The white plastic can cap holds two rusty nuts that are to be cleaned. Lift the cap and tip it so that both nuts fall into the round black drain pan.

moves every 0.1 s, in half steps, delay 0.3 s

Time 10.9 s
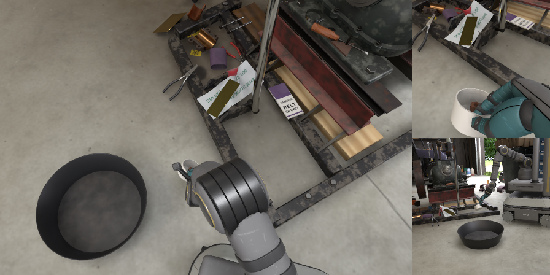C562 R485721336440577522570537561000t512542602i516549605m504559604e506603284

R370504456490478524500e507538523
R370506456488478523500t506515493i500481492m499499500e498546520
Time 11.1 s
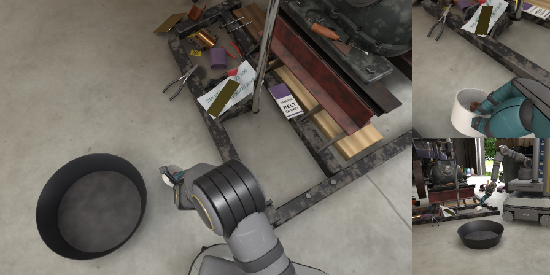C562 R471721331432572514562545564000t512542602i516549605m504559604e505603284

R371508455488478523500e492550516
R372508457490480520500e478550505
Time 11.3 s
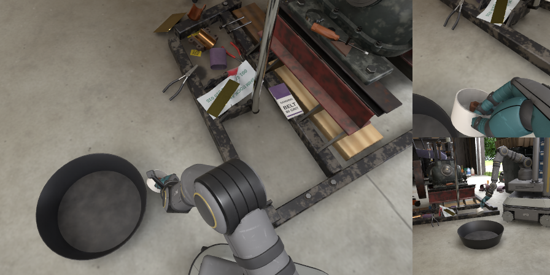C562 R462721328428569509556550566000t512542602i516549605m504559604e506605285

R374508457492484516500e460548492
R393506464496490511500
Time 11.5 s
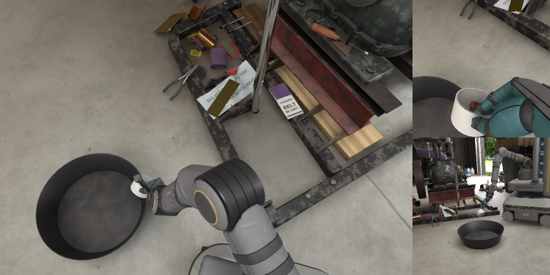C562 R451721324423564503549555568000t512542602i516549605m504559604e506609287

R418504469
R450502482
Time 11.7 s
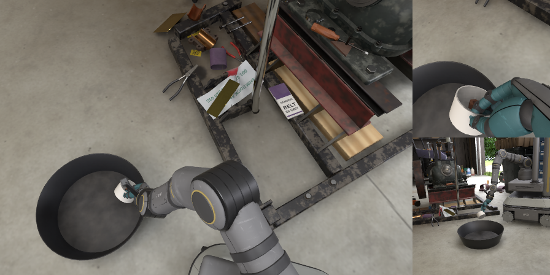C562 R440722320419559495541561568000t514542603i521549606m504558604e504613287

hold
hold
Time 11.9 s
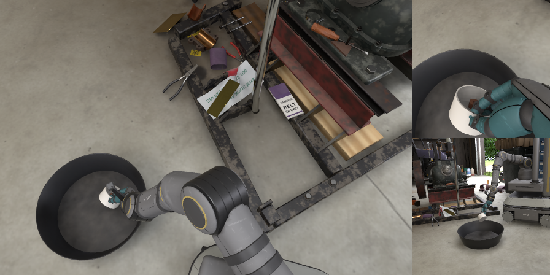C562 R427723316417555490534565569000t515541603i521549606m504558604e500617286

hold
hold
